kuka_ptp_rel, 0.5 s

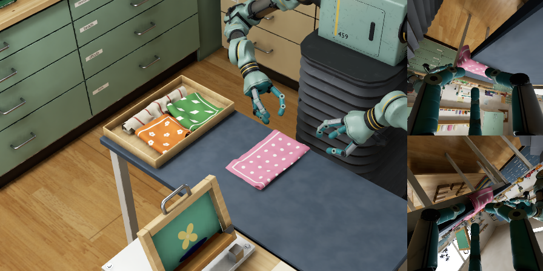R joints -5 53 -17 138 -120 51 121, 344 -127 14, 37 81 -45, -11 52 85, 44, tips 0 -30 147, 26 15 146, -26 15 147. L joints 30 48 -30 139 -131 89 103, 378 106 68, 23 -69 -69, 52 69 -51, 44, tips 0 30 146, 26 -15 147, -26 -15 147. Torso joints 302. Base. Camera 1591 826 1324, -53 -53 -66, -68 73 -5

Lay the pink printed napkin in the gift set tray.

R: PTP_REL {A1 -2.17, A2 -0.66, A3 0.08, A4 -0.22, A5 -0.76, A6 -3.29, A7 -3.29}
L: PTP_REL {A1 -17.55, A2 -1.21, A3 8.98, A4 1.72, A5 0.12, A6 -11.42, A7 5.15}
